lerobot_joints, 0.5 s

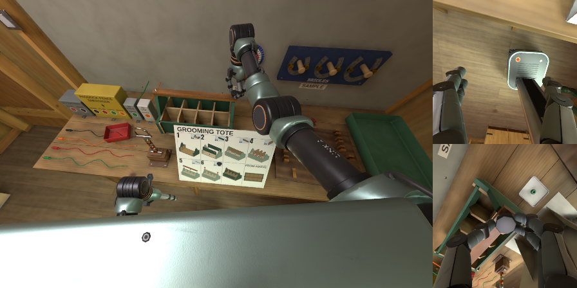R joints 65 -11 39 -5 -105 157, 678 -125 256, -1 -1 -100, -85 -52 1, 31, tips 0 -25 146, 12 24 146, -12 23 147. L joints -31 6 128 5 -96 94, 251 255 29, 0 0 -100, 0 -100 0, 126, tips 0 75 145, 12 -74 147, -12 -74 147. Torso joints 837. Base. Camera 120 -4 742, 50 -3 -87, -6 -100 0
{"right_j1.pos": 65.1, "right_j2.pos": -11.2, "right_j3.pos": 39.1, "right_j4.pos": -5.1, "right_j5.pos": -104.9, "right_j6.pos": 157.4, "right_grip.pos": 25, "right_thumb_x.pos": 0.0, "right_thumb_y.pos": -24.8, "right_thumb_z.pos": 145.5, "right_index_x.pos": 11.5, "right_index_y.pos": 24.1, "right_index_z.pos": 146.4, "right_middle_x.pos": -11.5, "right_middle_y.pos": 23.2, "right_middle_z.pos": 146.7, "left_j1.pos": -30.8, "left_j2.pos": 6.1, "left_j3.pos": 127.6, "left_j4.pos": 5.2, "left_j5.pos": -96.5, "left_j6.pos": 93.7, "left_grip.pos": 100, "left_thumb_x.pos": 0.0, "left_thumb_y.pos": 75.1, "left_thumb_z.pos": 145.5, "left_index_x.pos": 11.5, "left_index_y.pos": -74.1, "left_index_z.pos": 146.5, "left_middle_x.pos": -11.5, "left_middle_y.pos": -74.1, "left_middle_z.pos": 146.5, "t1.pos": 836.9, "forward.pos": 0.0, "left.pos": 0.0, "turn_left.pos": 0.0}

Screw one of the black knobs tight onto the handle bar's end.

{"right_j1.pos": 63.8, "right_j2.pos": -11.4, "right_j3.pos": 41.5, "right_j4.pos": -5.6, "right_j5.pos": -105.4, "right_j6.pos": 99.8, "right_grip.pos": 32, "right_thumb_x.pos": 0.0, "right_thumb_y.pos": -28.9, "right_thumb_z.pos": 145.5, "right_index_x.pos": 11.5, "right_index_y.pos": 28.0, "right_index_z.pos": 146.4, "right_middle_x.pos": -11.5, "right_middle_y.pos": 27.7, "right_middle_z.pos": 146.7, "left_j1.pos": -30.8, "left_j2.pos": 6.1, "left_j3.pos": 127.6, "left_j4.pos": 5.1, "left_j5.pos": -96.5, "left_j6.pos": 93.7, "left_grip.pos": 100, "left_thumb_x.pos": 0.0, "left_thumb_y.pos": 75.2, "left_thumb_z.pos": 145.4, "left_index_x.pos": 11.5, "left_index_y.pos": -74.1, "left_index_z.pos": 146.5, "left_middle_x.pos": -11.5, "left_middle_y.pos": -74.1, "left_middle_z.pos": 146.5, "t1.pos": 836.9, "forward.pos": 0.0, "left.pos": 0.0, "turn_left.pos": 0.0}
